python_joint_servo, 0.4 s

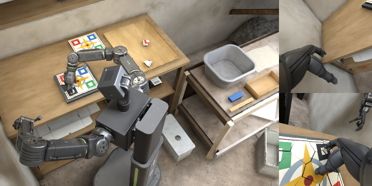R joints 78 41 -82 82 116 -75 -71, 518 -136 41, 0 -1 -100, -29 96 -1, 68, tips 13 -1 104, 20 79 105, 6 79 105, -8 34 55, -18 33 50. L joints -32 134 15 117 79 -25 57, 519 269 110, 0 -1 -100, -98 18 0, 79, tips 13 7 104, 20 -85 106, 5 -85 105, -8 -34 55, -18 -33 50. Torso joints 634. Base. Camera -333 649 1492, 25 -54 -80, -87 -50 6
right.servo_j([1.369, 0.722, -1.429, 1.439, 2.020, -1.316, -1.239])
right.gripper.move(0.068)
right.move_thumb(0.013, -0.001, 0.104)
right.move_index(0.020, 0.079, 0.105)
right.move_middle(0.006, 0.079, 0.105)
right.move_ring(-0.008, 0.034, 0.055)
right.move_little(-0.018, 0.033, 0.050)
left.servo_j([-0.554, 2.346, 0.262, 2.035, 1.386, -0.435, 0.991])
left.gripper.move(0.079)
left.move_thumb(0.013, 0.007, 0.104)
left.move_index(0.020, -0.085, 0.106)
left.move_middle(0.005, -0.085, 0.105)
left.move_ring(-0.008, -0.034, 0.055)
left.move_little(-0.018, -0.033, 0.050)
torso.move(0.634)
base.move(0.000, 0.000, 0.000)

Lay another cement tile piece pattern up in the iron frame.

right.servo_j([1.386, 0.725, -1.419, 1.444, 2.027, -1.335, -1.226])
right.move_ring(-0.008, 0.034, 0.056)
right.move_little(-0.017, 0.033, 0.049)
left.move_index(0.020, -0.084, 0.106)
left.move_ring(-0.008, -0.034, 0.056)
left.move_little(-0.018, -0.033, 0.049)
